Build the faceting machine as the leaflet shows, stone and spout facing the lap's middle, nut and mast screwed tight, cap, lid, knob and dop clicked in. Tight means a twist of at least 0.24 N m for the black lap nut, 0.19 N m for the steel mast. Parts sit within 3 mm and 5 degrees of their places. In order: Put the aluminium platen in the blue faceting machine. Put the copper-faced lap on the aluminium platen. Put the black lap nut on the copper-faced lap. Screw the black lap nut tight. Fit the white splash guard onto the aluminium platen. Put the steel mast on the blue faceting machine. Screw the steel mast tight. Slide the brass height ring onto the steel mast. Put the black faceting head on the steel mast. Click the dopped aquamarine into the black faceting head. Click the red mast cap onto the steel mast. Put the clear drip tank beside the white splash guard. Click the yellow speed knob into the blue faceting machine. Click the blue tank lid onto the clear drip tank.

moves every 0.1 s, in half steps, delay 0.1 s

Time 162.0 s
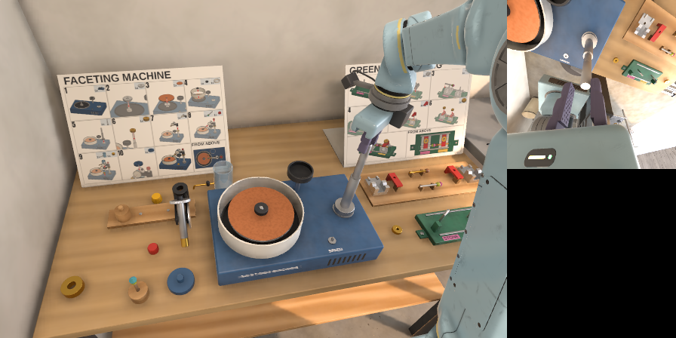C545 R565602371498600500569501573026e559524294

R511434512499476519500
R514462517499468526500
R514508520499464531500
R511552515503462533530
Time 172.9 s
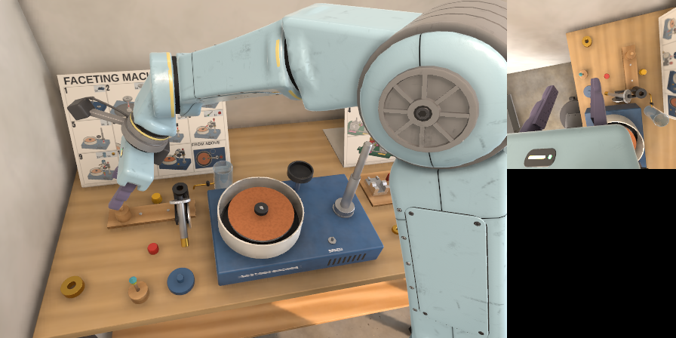C545 R444609340444582488478500598053e531534303

R437604485498488501500
R438604487498490501500e437560552
R438604487501490502500e439566551
R438604487499490503500
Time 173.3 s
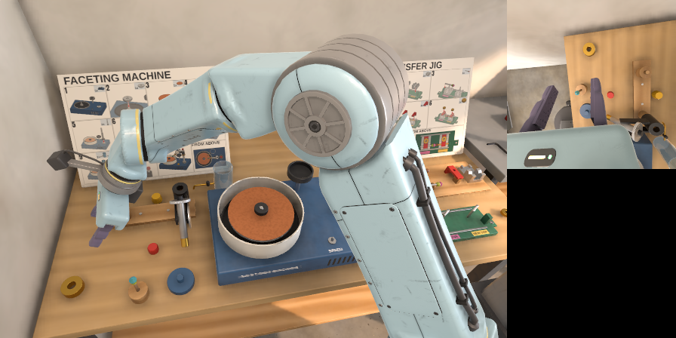C545 R430631336444581482470500595053e517547314

R435604486499490503500
R436606488499490503500
R440598488499490503500
R448590490499490503500
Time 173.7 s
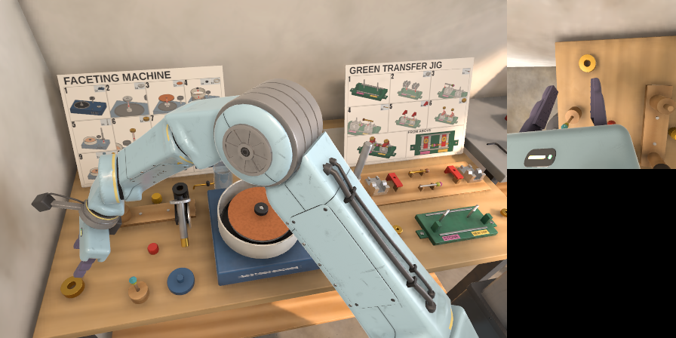C545 R416654333445580477463501593053e502565321

R459570493500492500500
R476542498500496500500
R487522498
R496512500
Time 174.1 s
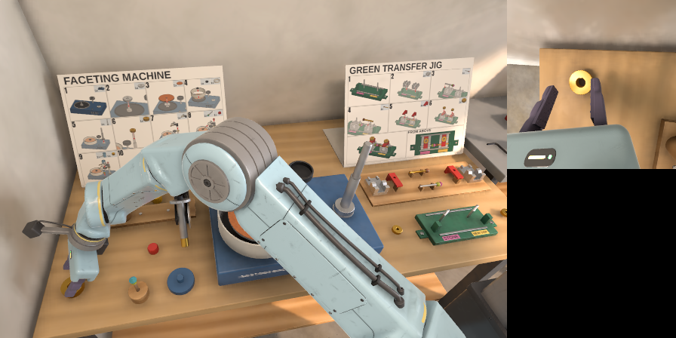C545 R408666331446580474458501591053e496575322

R498506501
hold
hold
hold
R500508500500498500500
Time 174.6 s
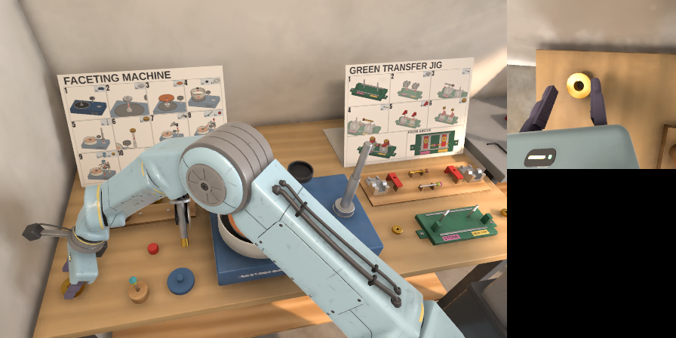C545 R408668331446580474458501591053e495576322

R498516501
R497526499
R499528498499500503500
R501522497
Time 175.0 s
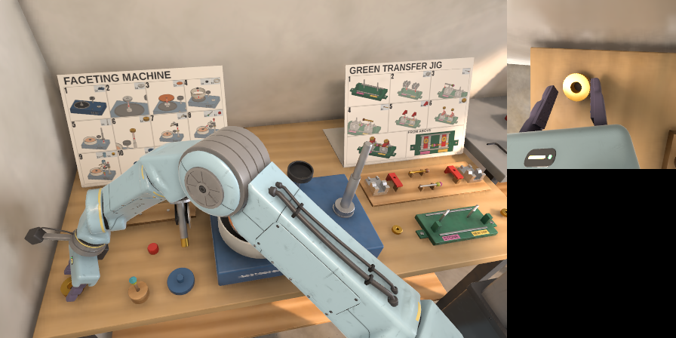C545 R407672331445579473457501590053e495579324

R501510497500500500480
hold
R500502500
hold
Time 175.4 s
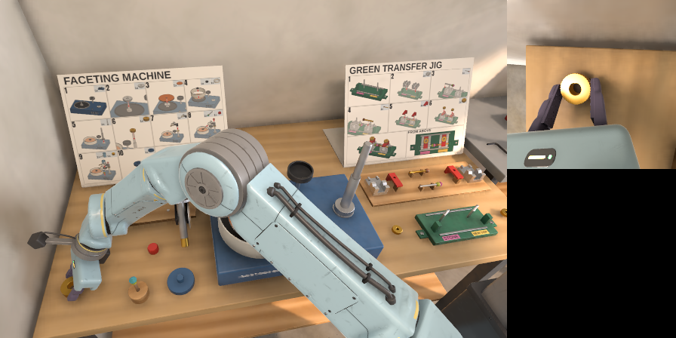C545 R408674330445579473457501590042e494580325

hold
hold
R500500500
R500494500
R503488501500498500500
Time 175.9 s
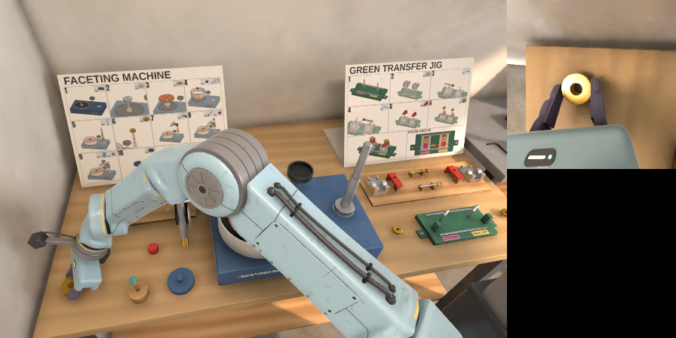C545 R408674331445580474457501590042e494580324

R514474501504492500500
R531462506510486497500
R558450513518476495500
R580446519523464492500e544432493
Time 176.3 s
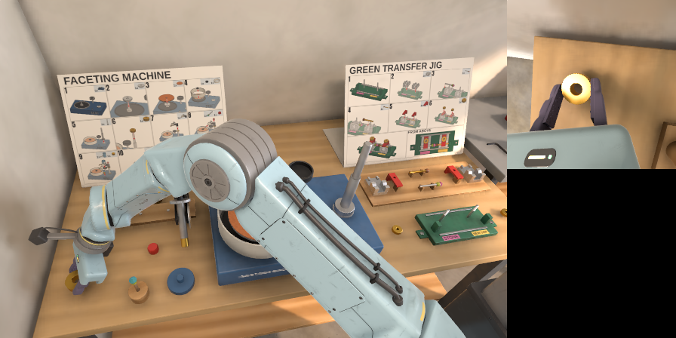C545 R414666332450582474448495585042e499572323

R599444524528456489500e553428493
R609446526529450486500
R613448525526446485500
R616446526525444483500
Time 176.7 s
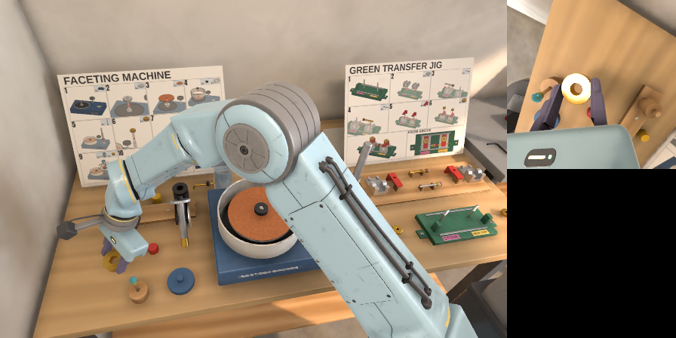C545 R437654337467591476420486558042e511556321

R613446525522444485500
R613444525519444485500
R615444529516442484500
R614444527513442483500
